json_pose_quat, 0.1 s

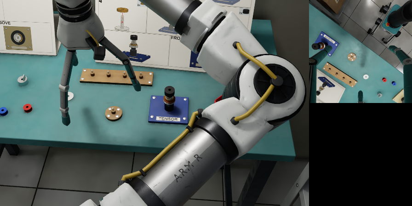R 476 -219 1029, 0 0 -100, 0 100 0, 175, tips 0 -96 200, 83 48 200, -83 48 200. Base. Camera -38 -342 1622, 62 -1 -78, -4 -100 -1
{"arm": {"position": [0.476, -0.219, 1.029], "rotation": [0.001, 0.000, -1.000, -0.001], "gripper": 0.175, "thumb": [0.000, -0.096, 0.200], "index": [0.083, 0.048, 0.200], "middle": [-0.083, 0.048, 0.200]}, "base": [0.000, 0.000, 0.000]}

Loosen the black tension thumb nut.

{"arm": {"position": [0.478, -0.225, 1.028], "rotation": [0.002, -0.013, -1.000, -0.001], "thumb": [0.000, -0.095, 0.200], "index": [0.082, 0.047, 0.200], "middle": [-0.082, 0.047, 0.200]}}
